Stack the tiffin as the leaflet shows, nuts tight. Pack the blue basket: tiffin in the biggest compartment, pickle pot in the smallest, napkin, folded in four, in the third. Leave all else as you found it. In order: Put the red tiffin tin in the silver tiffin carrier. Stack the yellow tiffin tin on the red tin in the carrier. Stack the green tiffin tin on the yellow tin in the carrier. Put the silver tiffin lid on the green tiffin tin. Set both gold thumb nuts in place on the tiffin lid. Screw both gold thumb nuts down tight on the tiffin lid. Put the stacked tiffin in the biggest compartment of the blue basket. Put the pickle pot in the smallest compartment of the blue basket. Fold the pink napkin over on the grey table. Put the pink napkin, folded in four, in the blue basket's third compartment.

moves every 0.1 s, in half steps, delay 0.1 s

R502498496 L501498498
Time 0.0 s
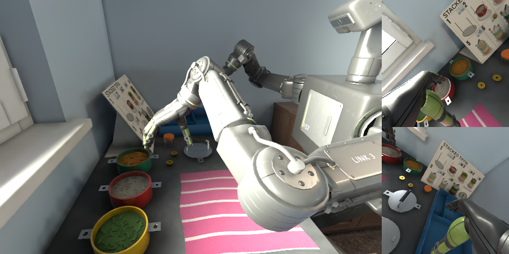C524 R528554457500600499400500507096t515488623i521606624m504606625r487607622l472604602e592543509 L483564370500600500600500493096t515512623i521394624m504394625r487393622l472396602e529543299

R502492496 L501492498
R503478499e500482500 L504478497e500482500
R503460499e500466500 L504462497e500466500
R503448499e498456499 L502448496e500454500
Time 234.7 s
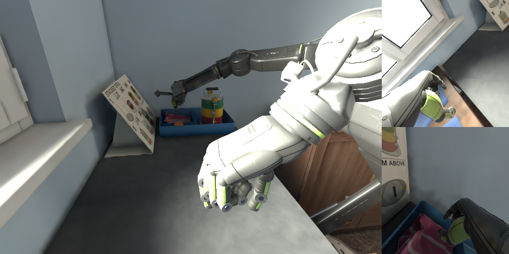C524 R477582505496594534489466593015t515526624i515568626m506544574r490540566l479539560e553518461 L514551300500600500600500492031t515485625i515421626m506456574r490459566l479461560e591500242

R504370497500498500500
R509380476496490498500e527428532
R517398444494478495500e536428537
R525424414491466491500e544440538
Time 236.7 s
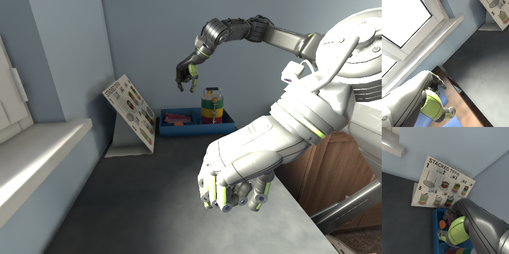C524 R495539432500600501409499541015t515526624i515568626m506544574r490540566l479539560e571486478 L514551300500600500600500492031t515485625i515421626m506456574r490459566l479461560e591500242

hold
hold
hold
hold
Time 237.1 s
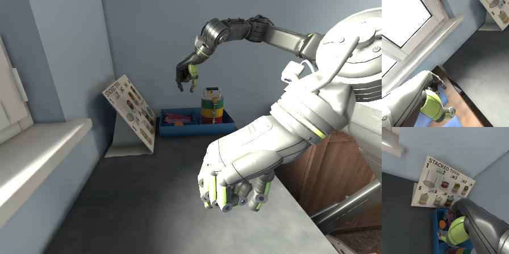C524 R495539432500600501409499541015t515526624i515568626m506544574r490540566l479539560e571486478 L514551300500600500600500492031t515485625i515421626m506456574r490459566l479461560e591500242

hold
hold
hold
hold
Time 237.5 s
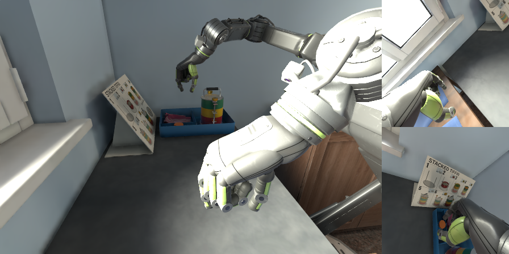C524 R495539432500600501409499541015t515526624i515568626m506544574r490540566l479539560e571486478 L514551300500600500600500492031t515485625i515421626m506456574r490459566l479461560e591500242

done
